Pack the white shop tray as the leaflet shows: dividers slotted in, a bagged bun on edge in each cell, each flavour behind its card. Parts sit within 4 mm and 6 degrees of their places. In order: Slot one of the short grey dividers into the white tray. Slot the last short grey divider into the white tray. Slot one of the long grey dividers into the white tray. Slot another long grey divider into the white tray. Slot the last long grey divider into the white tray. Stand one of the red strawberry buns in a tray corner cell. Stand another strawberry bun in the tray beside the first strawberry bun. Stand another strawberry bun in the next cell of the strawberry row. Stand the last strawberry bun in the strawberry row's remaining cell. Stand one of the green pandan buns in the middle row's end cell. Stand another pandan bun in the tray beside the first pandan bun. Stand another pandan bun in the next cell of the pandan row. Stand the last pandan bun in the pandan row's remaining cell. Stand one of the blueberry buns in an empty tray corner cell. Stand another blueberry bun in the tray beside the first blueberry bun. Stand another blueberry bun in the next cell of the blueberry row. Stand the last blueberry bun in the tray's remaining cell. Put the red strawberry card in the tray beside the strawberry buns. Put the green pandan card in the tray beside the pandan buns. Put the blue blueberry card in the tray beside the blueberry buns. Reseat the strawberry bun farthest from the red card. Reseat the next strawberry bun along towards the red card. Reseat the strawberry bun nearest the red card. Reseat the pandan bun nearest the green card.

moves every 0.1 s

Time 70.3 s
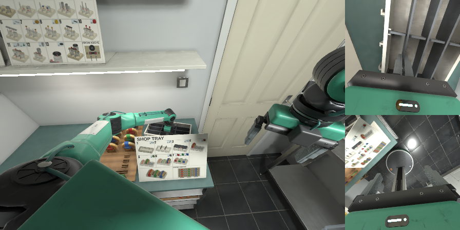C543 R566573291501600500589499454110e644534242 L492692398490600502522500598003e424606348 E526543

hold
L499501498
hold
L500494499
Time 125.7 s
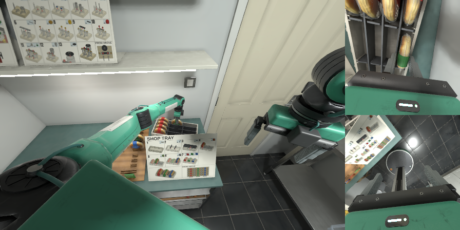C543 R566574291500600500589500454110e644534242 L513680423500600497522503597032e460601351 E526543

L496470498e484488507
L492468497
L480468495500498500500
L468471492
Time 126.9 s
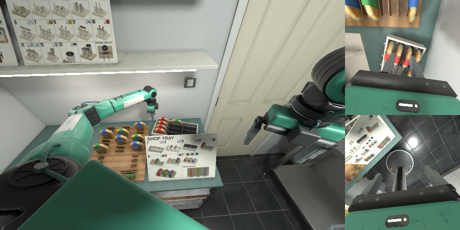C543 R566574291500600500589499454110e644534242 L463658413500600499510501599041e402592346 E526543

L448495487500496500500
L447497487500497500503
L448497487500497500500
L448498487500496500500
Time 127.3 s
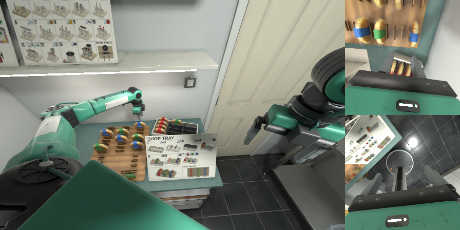C543 R566574291501600500589499454110e644534242 L443657410500600499506501600044e385586337 E526543

L448499487500496500500
L448501487500496500500
L448504487500496500500
L449507487500497500500
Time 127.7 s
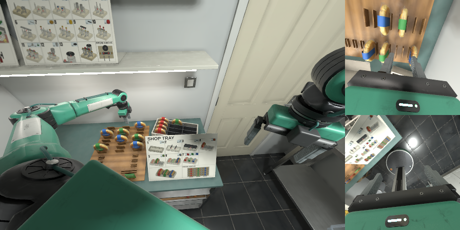C543 R566574291501600500589499454110e644534242 L417659405501600499499501600044e372580328 E526543

L454513489500497500500
L462518490500497500500
L475519493
L488517496
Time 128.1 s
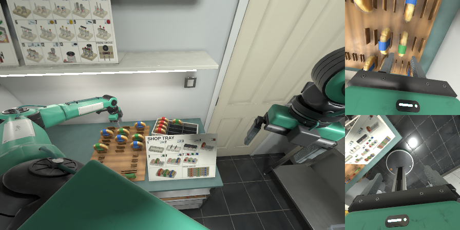C543 R567574292501600500589499454110e645534242 L403667402501600499496501600044e367577322 E526543

L497511497
hold
hold
hold
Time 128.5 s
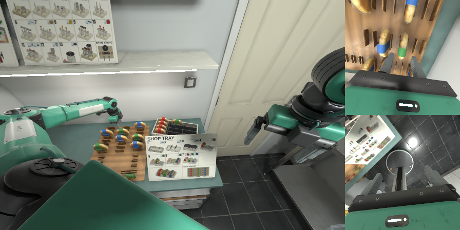C543 R567574291501600500589499454110e644534242 L402669402501600499496501600044e367578322 E526543

hold
hold
L501498499
L502498499
hold
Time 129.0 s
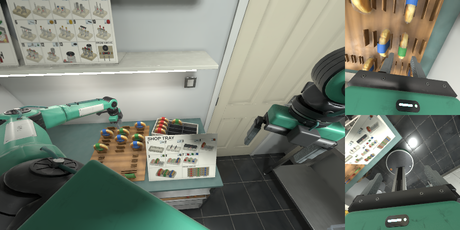C543 R567574291501600500589499454110e645534242 L403669402501600499496501600044e367578322 E526543

hold
hold
L499510498501499500497
L499521498502499500496
L500526498
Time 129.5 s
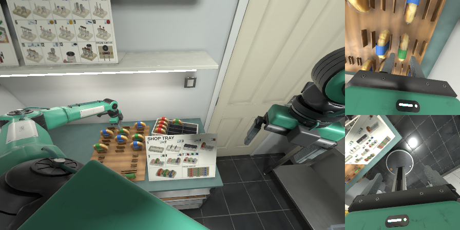C543 R567574292501600500589499454110e645534242 L402674402501600500495500600040e368580323 E526543

L500525499
L500524498e509511507
L500519498
L501509499
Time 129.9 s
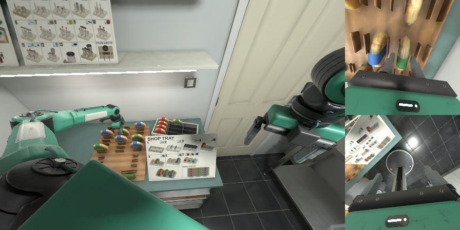C543 R567574291501600500589499454110e645534242 L402684401501600501495499600040e371584324 E526543

L500502498
hold
L500498498500500501475
hold
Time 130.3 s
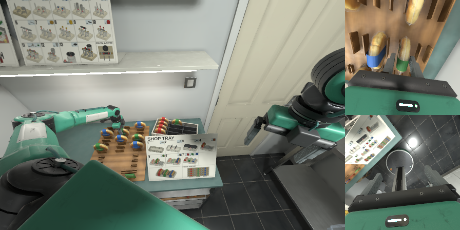C543 R567574291501600500589499454110e645534242 L402685401501600501495499600026e371585325 E526543

L501499499500500500500
hold
L500496499
L500487498
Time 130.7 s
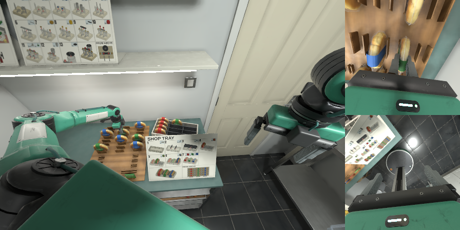C543 R567574291501600500589499454110e645534242 L402685401501600501495499600017e371584325 E526543

L501479498
L502475499
L506476500
L516480501500501500500
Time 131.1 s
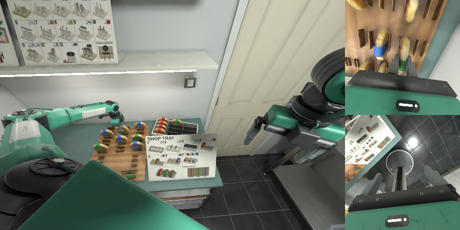C543 R567574291501600500589499454110e645534242 L404675402501600501495499600017e369580324 E526543

L529484502500502500500
L541483504500503500500
L548482506500504500500
L552482506500504500500
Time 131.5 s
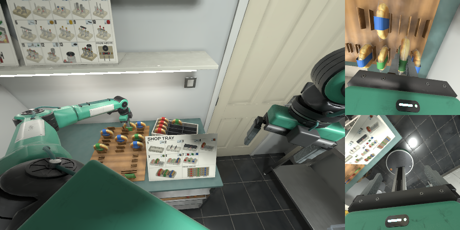C543 R567574292501600500589499454110e645534242 L419669403501600501499499600017e373582327 E526543

L552482505500503500500
L551482505500503500500
L551482505500504500500e527509522
L551483505500504500500e528506522
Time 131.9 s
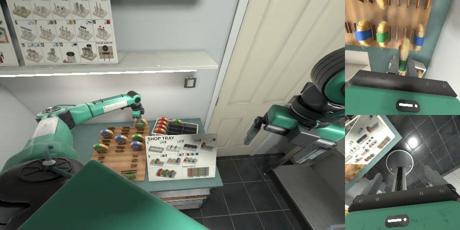C543 R566574291501600500589499454110e644534242 L444661406500600501505499600017e382587335 E526543

L552483505500504500500e532508523
L552483506500504500500
L552483506500503500500
L552483505500503500500
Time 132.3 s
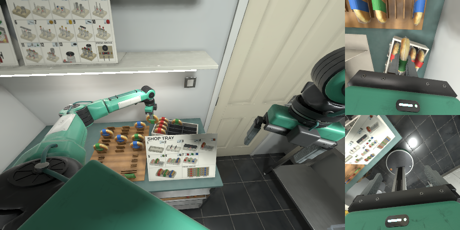C543 R566574291501600500589499454110e644534242 L467653408500600500511500599017e396590344 E526543

L551484505500504500500
L552486505500504499500
L552488506501504500500
L552494507501504500500
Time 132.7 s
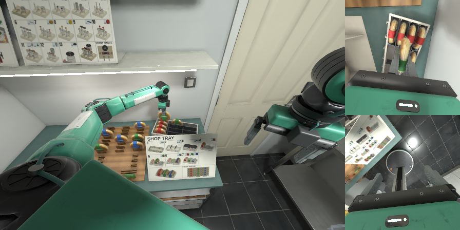C543 R566574291501600500589499454110e644534242 L490648411500600500517500599017e414591351 E526543

L551501506500504500500
L547510505500503500500e548503510
L538516505501502500500
L524519503501502500500
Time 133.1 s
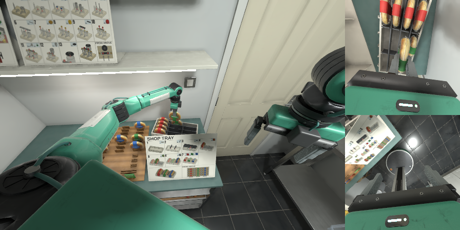C543 R566574291501600500589499454110e644534242 L508654413500600500521500598017e433593355 E526543

L511518500
L502511499
hold
hold
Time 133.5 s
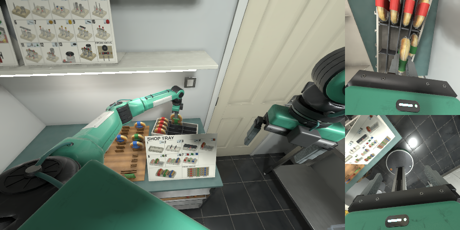C543 R566574291501600500589499454110e644534242 L510658414500600500522500598017e437595354 E526543

hold
hold
hold
hold
L499499499
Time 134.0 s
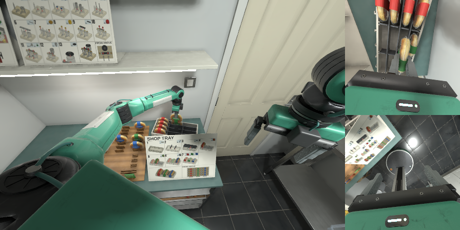C543 R566574291501600500589499454110e644534242 L510658414500600500522500598017e437595354 E526543

hold
hold
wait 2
L500505498499500501500
L499513497498501502500
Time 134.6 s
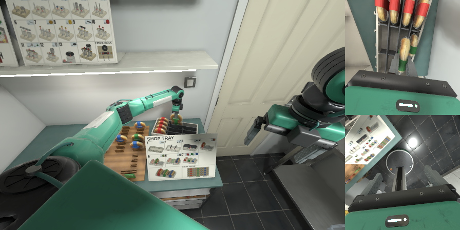C543 R566574291501600500589499454110e644534242 L510659414500600500522500598017e437595354 E526543

L499523497499501502500
L500530498
L500533498
L499532499500500500505
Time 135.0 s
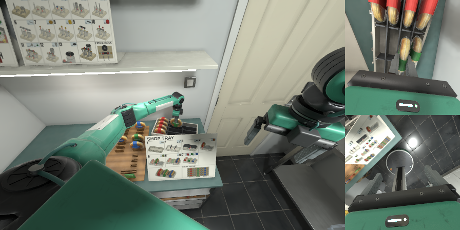C543 R566574291501600500589499454110e644534242 L510672413498600499522502597017e441600352 E526543

L500528498
L500521498
L500514499501500500497
L499510499
